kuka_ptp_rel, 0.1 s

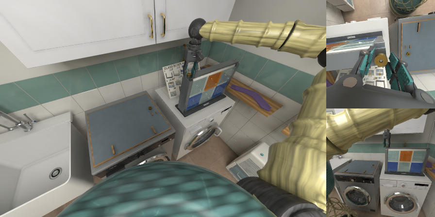R joints 122 50 66 103 -70 -87 -129, 728 -263 1221, 0 0 -100, 4 100 0, 40. Torso joints 742. Base. Head -8 48. Camera 128 -12 1588, 66 -9 -75, -14 -99 0

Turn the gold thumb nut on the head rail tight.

PTP_REL {A1 -0.07, A2 -0.01, A3 0.06, A4 -0.01, A5 -0.04, A6 -0.04, A7 -3.26}
